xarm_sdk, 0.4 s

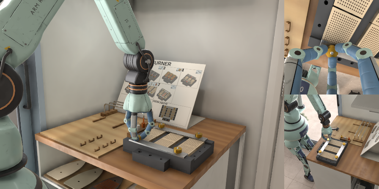R 396 -73 65, 0 0 -100, -13 -99 0, 18, tips 0 -17 145, 17 6 146, -13 9 145. Base. Camera -246 -577 405, 77 59 -24, 61 -79 2
arm.set_servo_cartesian([396.2, -72.8, 65.5, -179.8, 0.1, -7.5])
arm.set_gripper_position(108)
arm.move_thumb(0.0, -17.2, 145.3)
arm.move_index(16.6, 6.4, 145.9)
arm.move_middle(-13.1, 9.3, 145.0)
base.move(0.0, 0.0, 0.0)

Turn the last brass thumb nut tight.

arm.set_servo_cartesian([398.0, -73.8, 65.7, -179.8, 0.1, -35.3])
arm.set_gripper_position(14)
arm.move_thumb(0.0, -4.1, 138.8)
arm.move_index(-5.5, 1.4, 134.7)
arm.move_middle(0.2, -4.7, 135.9)
base.move(0.1, -0.1, 0.0)
